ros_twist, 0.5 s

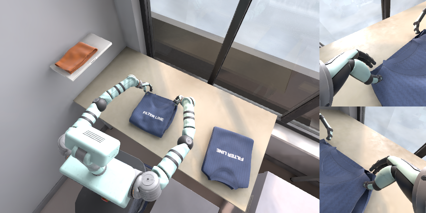R 696 -139 38, -22 43 -87, 97 17 -16, 35, tips 12 16 105, 18 63 106, 3 63 105. L 701 96 38, -24 -43 -87, -97 19 17, 34, tips 13 -16 104, 18 -63 105, 3 -63 105. Base. Camera 109 -308 1151, 40 21 -89, 41 -91 -3

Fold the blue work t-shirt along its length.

right_twist: {linear: {x: 0.000, y: -0.004, z: 0.045}, angular: {x: -0.01, y: -0.19, z: -0.01}}
right_gripper: {position: 0.043}
right_thumb: {thumb_x: 0.000, thumb_y: -0.005, thumb_z: 0.000}
right_index: {index_x: 0.000, index_y: 0.006, index_z: 0.000}
right_middle: {middle_x: 0.000, middle_y: 0.008, middle_z: 0.000}
left_twist: {linear: {x: 0.000, y: 0.003, z: 0.044}, angular: {x: 0.00, y: -0.19, z: 0.00}}
left_gripper: {position: 0.043}
left_thumb: {thumb_x: 0.000, thumb_y: 0.005, thumb_z: 0.000}
left_index: {index_x: 0.000, index_y: -0.006, index_z: 0.000}
left_middle: {middle_x: 0.000, middle_y: -0.006, middle_z: 0.000}
cmd_vel: {linear: {x: 0.000, y: 0.000}, angular: {z: 0.000}}
